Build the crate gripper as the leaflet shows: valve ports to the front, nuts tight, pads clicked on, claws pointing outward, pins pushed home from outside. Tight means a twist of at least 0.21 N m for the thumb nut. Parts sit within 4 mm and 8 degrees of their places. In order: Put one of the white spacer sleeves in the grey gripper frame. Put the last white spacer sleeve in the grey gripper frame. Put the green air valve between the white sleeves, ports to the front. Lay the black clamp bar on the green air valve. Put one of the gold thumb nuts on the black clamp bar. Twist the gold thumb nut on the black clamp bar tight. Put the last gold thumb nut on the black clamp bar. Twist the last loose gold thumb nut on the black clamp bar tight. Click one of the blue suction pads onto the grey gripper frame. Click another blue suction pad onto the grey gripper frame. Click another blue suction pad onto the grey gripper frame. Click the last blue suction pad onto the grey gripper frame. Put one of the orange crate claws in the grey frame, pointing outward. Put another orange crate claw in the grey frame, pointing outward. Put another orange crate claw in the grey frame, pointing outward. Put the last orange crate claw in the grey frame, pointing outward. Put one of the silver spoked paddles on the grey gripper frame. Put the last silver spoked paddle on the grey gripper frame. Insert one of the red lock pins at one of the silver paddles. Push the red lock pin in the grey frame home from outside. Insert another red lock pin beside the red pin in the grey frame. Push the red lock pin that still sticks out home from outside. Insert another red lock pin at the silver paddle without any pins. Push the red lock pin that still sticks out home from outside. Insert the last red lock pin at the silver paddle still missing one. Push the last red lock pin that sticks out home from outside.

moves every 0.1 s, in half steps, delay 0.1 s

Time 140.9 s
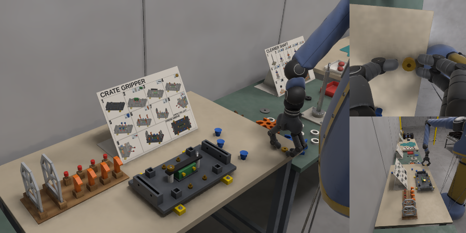C530 R618728573500600500567500426035t500470659i515528660m485528660e684563613

R500498498t500509500i500492500m500492500
Rt500513500i500488500m500488500
Rt500512500i500488500m500488500
Rt500499499i500500499m500500499
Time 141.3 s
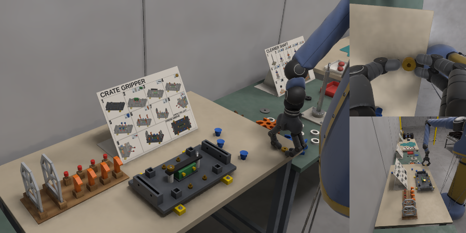C530 R618728573500600500567500426023t500477659i515523660m485523660e684563613

Rt500499498i500500498m500501499
Rt500502496i500498496m500499497
Rt500504497i500496498m500497498
R502496498t500506498i500494498m500495498
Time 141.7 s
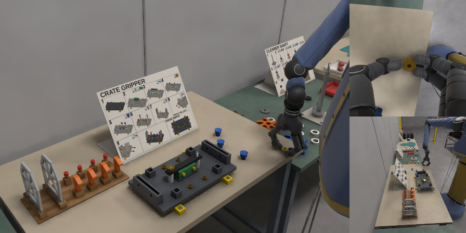C530 R618728573500600500567500426020t500478657i515521659m485521659e684563613

R502492498m500495499
R500486498i500496499
R500478498t500505499m500495499
R502474498t500505498i500496499
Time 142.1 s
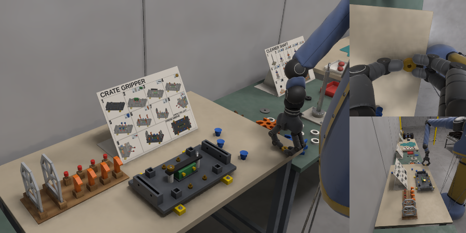C530 R617727573500600500567500426016t500480657i515518658m485519659e685563613

R502472498m500494498
R500472498t500506498i500495499
R502478498
R502488498
